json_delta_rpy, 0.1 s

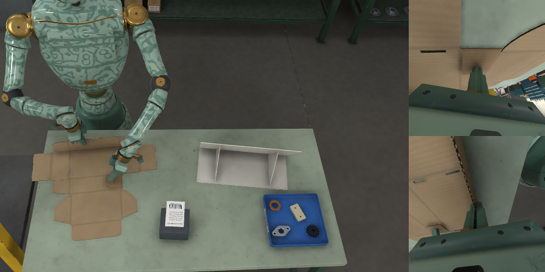R 404 -54 61, 1 21 -98, -100 2 -1, 3. L 593 55 24, 29 -51 -81, 94 -1 34, 0. Base. Camera 1564 183 1699, -56 16 -81, 18 98 7

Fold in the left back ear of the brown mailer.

{"right": {"position": {"x": 0.0, "y": 0.1, "z": 0.0}, "rotation": {"roll": -0.5, "pitch": 0.2, "yaw": 0.0}, "grip": 0.00}, "left": {"position": {"x": -0.3, "y": 0.8, "z": 2.3}}}
